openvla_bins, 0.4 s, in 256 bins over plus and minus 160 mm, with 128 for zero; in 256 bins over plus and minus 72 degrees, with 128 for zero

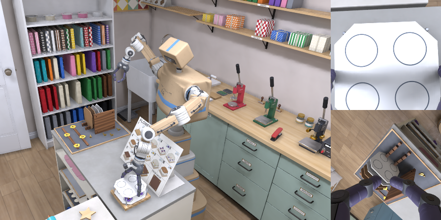R -364 -226 2148, -45 84 31, 88 47 -1, 12, tips 0 -15 146, 0 13 146. L -188 406 1528, -33 91 25, -61 -40 68, 126, tips 0 82 141, 0 -81 143. Base. Camera 2031, 5 -88 -48

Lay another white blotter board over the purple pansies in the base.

128 128 128 128 128 128 23 128 128 128 128 128 128 127 150 139 127 127 129 255 128 128 128 128 128 128 128 128 128
